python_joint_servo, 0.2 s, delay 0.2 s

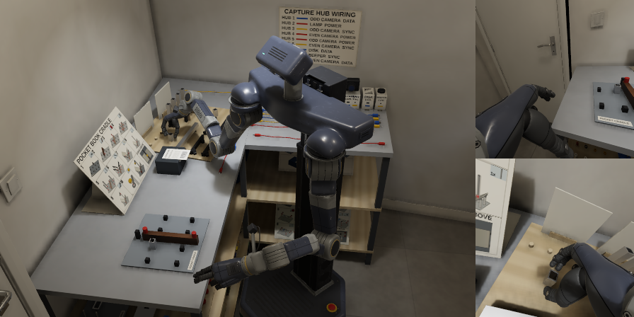R joints 86 40 10 68 24 -81 -25, 176 -740 46, 24 11 -97, 44 -90 1, 38, tips 15 20 124, 24 73 126, 6 74 125, -10 41 65, -21 39 59. L joints 52 17 -36 105 56 -74 -8, 502 174 117, 15 -57 -80, -95 15 -28, 96, tips 15 12 123, 23 -106 124, 6 -106 125, -10 -40 66, -21 -39 60. Torso joints 557. Base. Camera 925 1011 1260, -44 -67 -60, -82 57 -5
right.servo_j([1.506, 0.697, 0.178, 1.183, 0.415, -1.410, -0.437])
right.gripper.move(0.038)
right.move_thumb(0.015, 0.020, 0.124)
right.move_index(0.024, 0.073, 0.126)
right.move_middle(0.006, 0.074, 0.125)
right.move_ring(-0.010, 0.041, 0.065)
right.move_little(-0.021, 0.039, 0.059)
left.servo_j([0.904, 0.297, -0.627, 1.828, 0.977, -1.292, -0.144])
left.gripper.move(0.096)
left.move_thumb(0.015, 0.012, 0.123)
left.move_index(0.023, -0.106, 0.124)
left.move_middle(0.006, -0.106, 0.125)
left.move_ring(-0.010, -0.040, 0.066)
left.move_little(-0.021, -0.039, 0.060)
torso.move(0.557)
base.move(0.000, 0.000, 0.000)

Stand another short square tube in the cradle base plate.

right.gripper.move(0.013)
right.move_thumb(0.015, 0.034, 0.124)
right.move_index(0.024, 0.060, 0.126)
right.move_middle(0.006, 0.060, 0.125)
right.move_little(-0.021, 0.039, 0.058)
left.move_ring(-0.010, -0.041, 0.066)
left.move_little(-0.021, -0.039, 0.061)
